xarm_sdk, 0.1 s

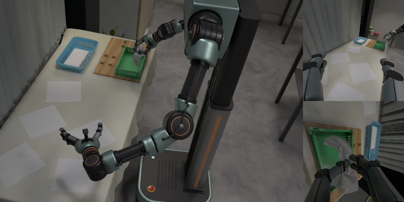R 333 -371 901, 70 -8 -71, 70 -7 71, 0, tips 0 -16 144, 12 -2 146, -12 -2 145. L 490 381 1027, 38 -89 -23, -92 -40 1, 126, tips 0 75 145, 12 -74 147, -12 -74 147. Base. Camera 278 1279 2064, -3 -73 -68, -99 -5 11
right.set_servo_cartesian([332.5, -371.2, 901.2, 135.0, 0.2, 84.1])
right.set_gripper_position(0)
right.move_thumb(0.0, -15.5, 144.2)
right.move_index(11.5, -2.5, 145.7)
right.move_middle(-11.5, -1.7, 145.5)
left.set_servo_cartesian([490.0, 381.0, 1027.1, 178.3, -76.5, -65.0])
left.set_gripper_position(850)
left.move_thumb(0.0, 75.1, 145.4)
left.move_index(11.5, -74.1, 146.5)
left.move_middle(-11.5, -74.1, 146.5)
base.move(0.0, 0.0, 0.0)

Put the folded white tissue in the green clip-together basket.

right.set_servo_cartesian([328.5, -384.4, 901.6, 135.0, 0.2, 83.6])
right.set_gripper_position(3)
right.move_thumb(0.0, -14.7, 143.7)
right.move_index(11.5, -4.1, 144.4)
right.move_middle(-11.5, -1.7, 145.2)
left.set_servo_cartesian([490.1, 381.1, 1027.0, 178.5, -76.5, -65.1])
